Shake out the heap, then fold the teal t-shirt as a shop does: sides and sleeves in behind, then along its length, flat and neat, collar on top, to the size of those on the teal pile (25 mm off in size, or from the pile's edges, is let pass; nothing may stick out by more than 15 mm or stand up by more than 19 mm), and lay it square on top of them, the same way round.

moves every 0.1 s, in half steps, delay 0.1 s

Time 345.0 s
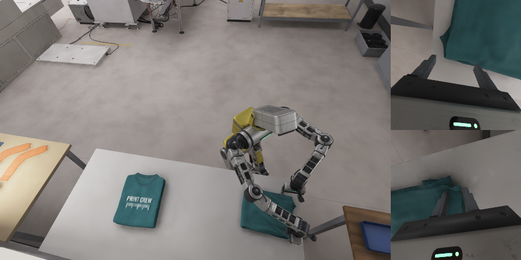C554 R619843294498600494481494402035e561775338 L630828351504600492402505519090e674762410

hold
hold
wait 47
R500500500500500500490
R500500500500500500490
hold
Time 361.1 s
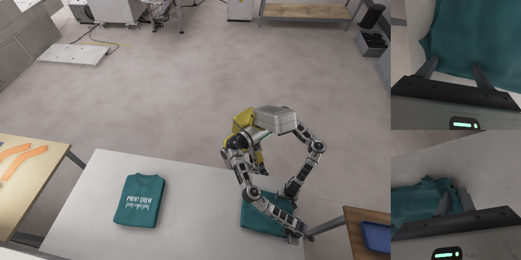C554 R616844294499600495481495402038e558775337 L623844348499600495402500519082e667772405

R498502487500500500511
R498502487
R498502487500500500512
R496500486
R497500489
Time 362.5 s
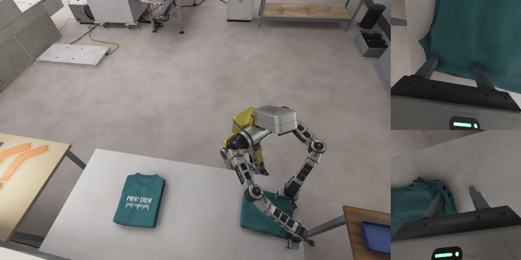C554 R615844289499600495481495402062e562776338 L623844348499600495402500519082e667772405

R501502498
hold
hold
hold
R500486500 L502488501
R502472501 L502474501
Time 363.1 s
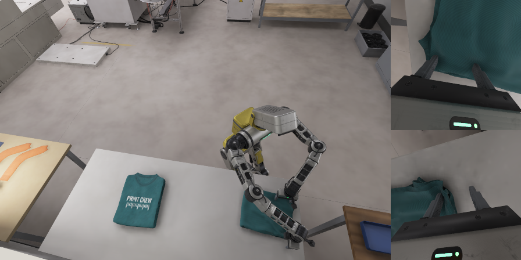C554 R615843289499600495481495402062e562776338 L623843348499600495402500519082e668772405

R502466501500498500500 L504468501
R503468503 L504470501
R503474503 L504474501
R503482503498502499510 L504480501500500500490
R501490503498508499500 L504488501
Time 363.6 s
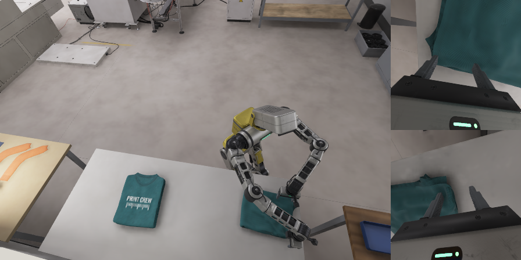C554 R616836289499600495481495402072e560772337 L624836348499600495402500519072e669768406

R501494503501516498500 L504494501
R501498503503522499500 L503496499501500498500
R502498501501522498500 L503496499
R503498503501522498500 L504498501
R503496503501522498500 L504498501500502500500
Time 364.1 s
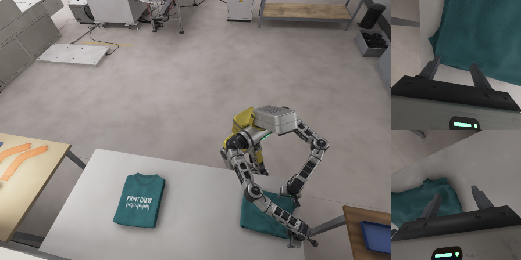C554 R616835290500600496463496407072e560771337 L625835348500600496402501519072e669767406

R503496503503522499500 L504496499501502498500
R501498503503522499500 L504496499
R503498503501522498500 L504498501
R503498503500520500500 L504498501
R503498503500520500500 L504498501501502498500
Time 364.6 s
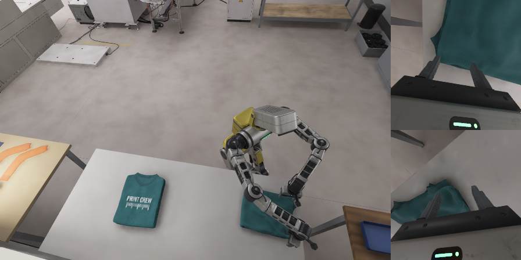C554 R617834291500600497447497415072e560771337 L626834349501600496402502520072e670766406

R503498503501522498500 L504496499
R503498503501522498500 L504496499
R503498503501522498500 L506498500
R505498504501520498500 L506498502
R503498503503522499500 L504498499501502498500
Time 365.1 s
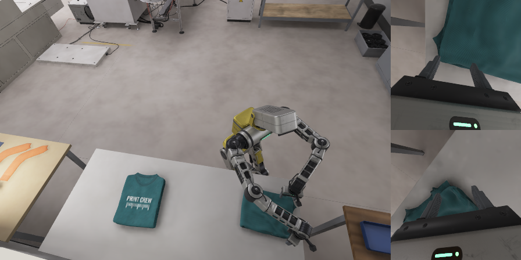C554 R618833292501600497431499428072e560771337 L627833349502600496402502521072e670766407

R503498503503522499500 L504498499
R503498503501522498500 L506498500
R505498504501520498500 L508498501
R505498504501520498500 L506498500501500498500
R505500504501522498500 L506498500503502499500
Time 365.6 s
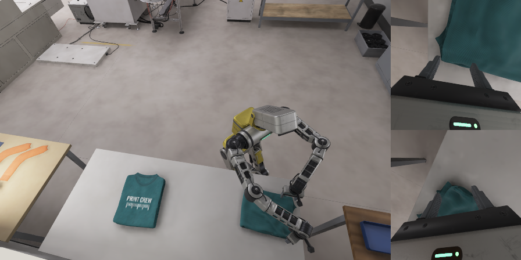C554 R619833292502600498418501443072e560771337 L629833349503600496402503521072e671765407

R505498504501522498500 L506498500
R505498504501522498500 L506498500
R505498504501522498500e501490498 L508498503501500498500
R505498504501520498500 L508498501e500492500
R505498504501520498500 L506498500
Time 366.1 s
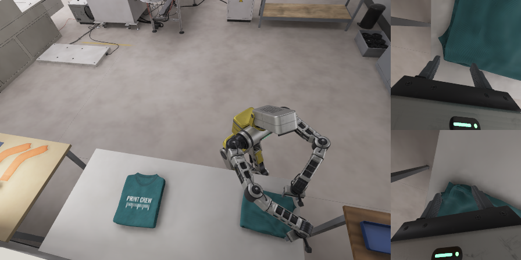C554 R620832293503600498408502462072e560770337 L631832349504600498403504523072e671765407

R504500506503522499500 L506498500500502500500
R504502506503522499500 L508500501501502498500
R507500504501522498500 L508500501
R505498504500522500500 L508498501
R505498504500520500500 L509498499
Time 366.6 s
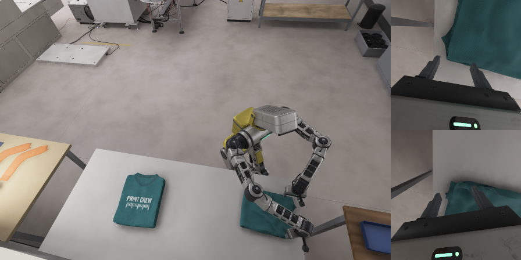C554 R622832295504600499401504483072e561769337 L633832349505600498403505523072e672764408

R507500504501520498500 L509500499501502498500
R507500504501522498500 L508500501
R506500506503522499500 L508500501
R506498506501520498500 L508498501
R507500504501522498500 L509500499
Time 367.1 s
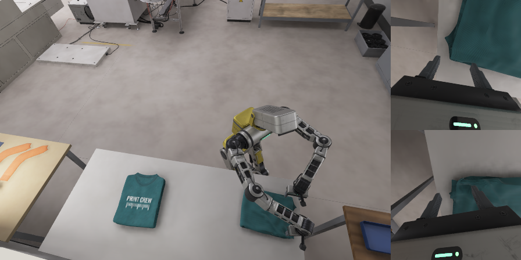C554 R623832296505600499400505501072e561769337 L635832349506600498403506524072e672764408

R505500504501522498500 L509500499501502498500
R507500504501522498500 L511500499
R507500504501522498500 L510500501
R506500506503520499500 L508500501
L504500499
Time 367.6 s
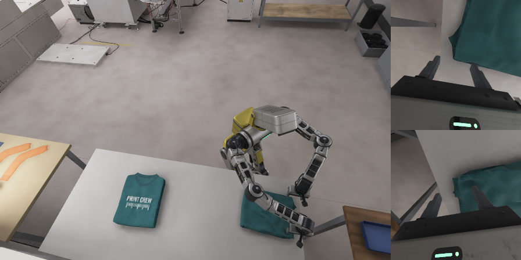C554 R625832297507600498403507522072e561768337 L638831349506600498403507525072e673764409

R502500501500504500500
hold
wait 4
R499498502
hold
hold
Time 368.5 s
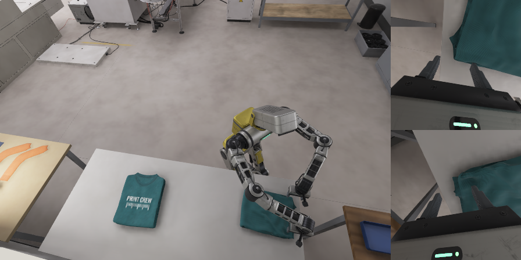C554 R625832298507600498403507525072e561768337 L638831349506600498403507525072e674764409

hold
R496508494495500509472 L501510503502500507476
R493516489489500520500 L501522504504498514500
R495520490486500523500 L501528503505496516500
R493518489486500523500 L501526503504498518500
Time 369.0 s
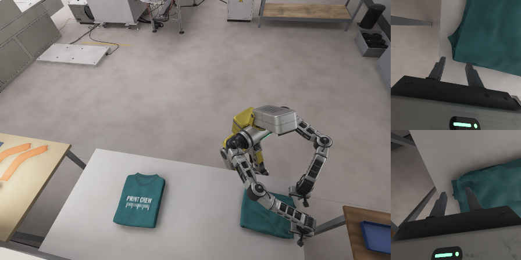C554 R625834297498600493403500525044e564769338 L638835349500600500403500524048e675766410

R491518489488500523500 L501526504504498518500
R492520491489498521500 L501526504503496516500
R496524494491498514500 L499526502503498509500
R499526497 L500526500
R500530500 L498526499
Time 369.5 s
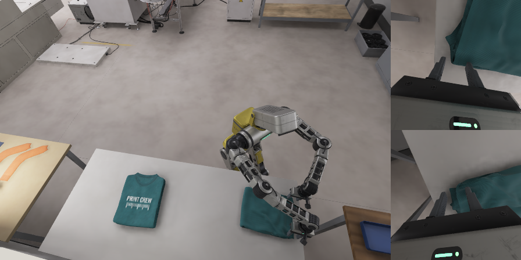C554 R623839294481597483404486525044e573771342 L638842350487599504403486522048e677773412

R499530502 L500524500
R494518500 L500516500
R489504501
R486500504
R486500504
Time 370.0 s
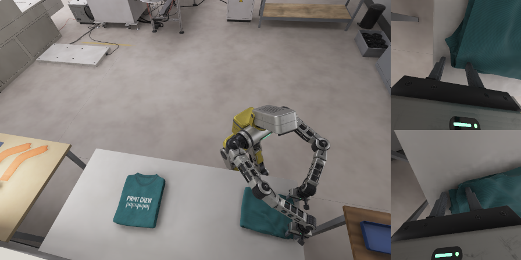C554 R621844295482597483404486525044e573774342 L638846350487599504403487522048e676775411

R487500502
R487500502
R487500502
R487500502
hold
